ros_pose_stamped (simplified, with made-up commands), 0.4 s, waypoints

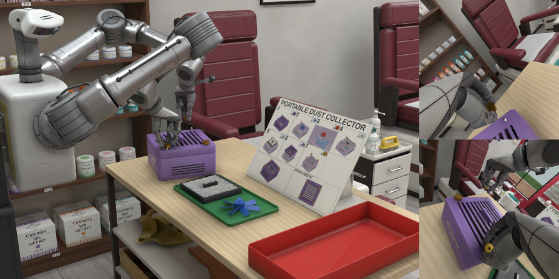R 479 14 136, -1 0 -100, 97 26 0, 19, tips 15 31 134, 25 64 134, 6 69 135, -11 47 60. L 662 171 166, 0 0 -100, -30 -95 0, 17, tips 16 -33 134, 26 -65 135, 7 -68 134, -11 -46 60. Base. Camera -277 -1427 669, 52 80 -31, 84 -55 -1
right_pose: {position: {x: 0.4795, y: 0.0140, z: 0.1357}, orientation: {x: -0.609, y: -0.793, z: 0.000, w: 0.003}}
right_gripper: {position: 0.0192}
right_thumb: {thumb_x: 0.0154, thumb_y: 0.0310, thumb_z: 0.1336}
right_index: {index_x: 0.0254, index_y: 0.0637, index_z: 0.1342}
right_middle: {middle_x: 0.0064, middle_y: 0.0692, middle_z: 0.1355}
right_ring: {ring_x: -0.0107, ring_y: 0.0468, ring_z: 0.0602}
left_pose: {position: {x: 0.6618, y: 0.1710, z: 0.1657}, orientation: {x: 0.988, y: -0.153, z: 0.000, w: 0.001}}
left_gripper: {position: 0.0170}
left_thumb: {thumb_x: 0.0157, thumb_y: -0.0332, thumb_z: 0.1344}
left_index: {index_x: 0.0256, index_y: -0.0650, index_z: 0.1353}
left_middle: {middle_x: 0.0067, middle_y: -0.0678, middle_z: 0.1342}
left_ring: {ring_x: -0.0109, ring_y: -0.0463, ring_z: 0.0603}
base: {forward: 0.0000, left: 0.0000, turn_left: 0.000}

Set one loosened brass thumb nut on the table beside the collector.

right_pose: {position: {x: 0.4814, y: 0.0096, z: 0.1350}, orientation: {x: -0.691, y: -0.723, z: 0.000, w: 0.000}}
right_gripper: {position: 0.0242}
right_thumb: {thumb_x: 0.0153, thumb_y: 0.0282, thumb_z: 0.1342}
right_index: {index_x: 0.0254, index_y: 0.0661, index_z: 0.1352}
right_middle: {middle_x: 0.0064, middle_y: 0.0679, middle_z: 0.1355}
right_ring: {ring_x: -0.0107, ring_y: 0.0438, ring_z: 0.0712}
left_pose: {position: {x: 0.6546, y: 0.2083, z: 0.1529}, orientation: {x: 0.953, y: -0.303, z: -0.001, w: 0.001}}
left_gripper: {position: 0.0030}
left_thumb: {thumb_x: 0.0156, thumb_y: -0.0468, thumb_z: 0.1300}
left_index: {index_x: 0.0242, index_y: -0.0593, index_z: 0.1333}
left_middle: {middle_x: 0.0064, middle_y: -0.0623, middle_z: 0.1326}
left_ring: {ring_x: -0.0109, ring_y: -0.0455, ring_z: 0.0610}
base: {forward: 0.0001, left: 0.0001, turn_left: 0.001}
